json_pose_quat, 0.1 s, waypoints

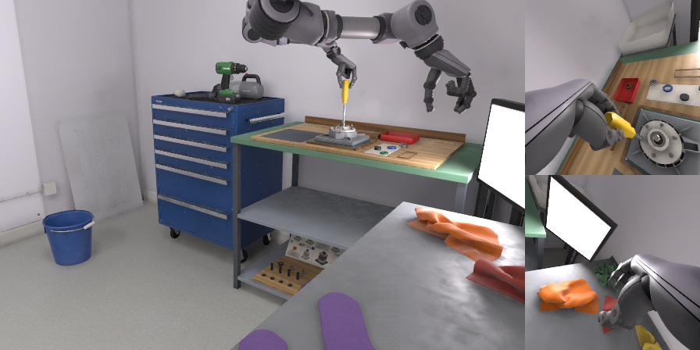R 380 -400 1120, 0 0 -100, 98 -18 0, 53, tips 15 13 124, 24 81 125, 5 81 126, -11 40 66, -27 38 59. L 441 457 1104, 0 -2 -100, -100 -7 0, 21, tips 15 -25 124, 22 -61 125, 5 -62 125, -12 -43 55, -28 -40 51. Base. Camera -215 -1330 1243, 15 95 -29, 99 -15 1
{"right": {"position": [0.380, -0.400, 1.120], "rotation": [0.001, -0.767, -0.642, 0.000], "gripper": 0.053, "thumb": [0.015, 0.013, 0.124], "index": [0.024, 0.081, 0.125], "middle": [0.005, 0.081, 0.126], "ring": [-0.011, 0.040, 0.066], "little": [-0.027, 0.038, 0.059]}, "left": {"position": [0.441, 0.457, 1.104], "rotation": [0.009, 0.730, -0.683, 0.009], "gripper": 0.021, "thumb": [0.015, -0.025, 0.124], "index": [0.022, -0.061, 0.125], "middle": [0.005, -0.062, 0.125], "ring": [-0.012, -0.043, 0.055], "little": [-0.028, -0.040, 0.051]}, "base": [0.000, 0.000, 0.000]}

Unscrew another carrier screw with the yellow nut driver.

{"right": {"position": [0.380, -0.401, 1.121], "rotation": [0.002, -0.766, -0.642, 0.000], "thumb": [0.015, 0.012, 0.124], "little": [-0.027, 0.038, 0.058]}, "left": {"position": [0.439, 0.455, 1.100], "rotation": [0.005, 0.821, -0.571, 0.010], "gripper": 0.007, "thumb": [0.019, -0.063, 0.108], "index": [0.020, -0.042, 0.117], "middle": [0.005, -0.041, 0.114], "little": [-0.027, -0.040, 0.051]}}
